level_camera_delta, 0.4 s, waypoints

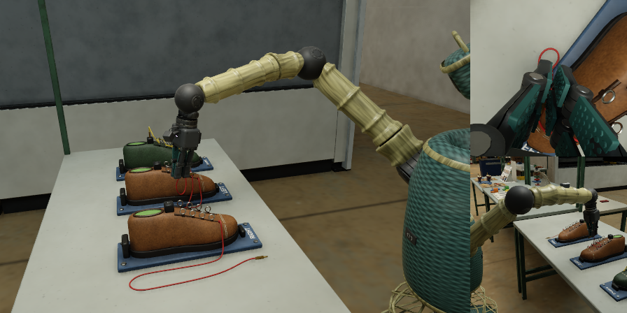R -175 471 1137, -17 98 -4, -60 -7 80, 6. Camera 1426, 0 35 94, 100 1 0

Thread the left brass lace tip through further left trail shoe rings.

R497500502500494500494
